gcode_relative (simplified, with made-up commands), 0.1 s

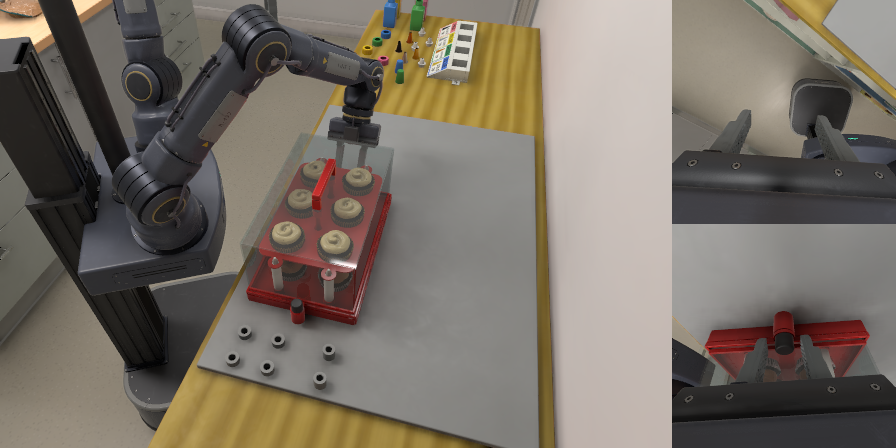R 472 -116 63, -24 -39 -89, 87 -50 -2, 38. L 382 334 263, 0 0 -100, 0 -100 0, 75. Base. Camera 227 -950 800, 17 67 -72, 97 -25 0

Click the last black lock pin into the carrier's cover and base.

T1 G91 G1 X-0.1 Y0.4 Z9.9
